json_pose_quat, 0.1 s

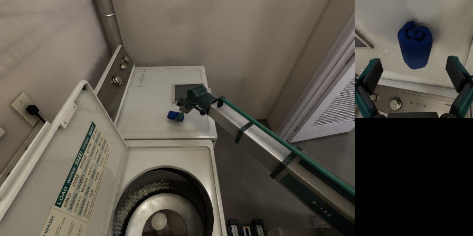R 704 528 981, 34 37 -87, -93 29 -24, 96. Base. Camera 33 517 1669, 68 2 -74, 0 -100 -2
{"arm": {"position": [0.704, 0.528, 0.981], "rotation": [0.257, -0.595, 0.761, 0.040], "gripper": 0.096}, "base": [0.000, 0.000, 0.000]}

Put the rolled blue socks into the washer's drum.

{"arm": {"position": [0.719, 0.546, 0.949], "rotation": [0.255, -0.608, 0.751, 0.047]}}
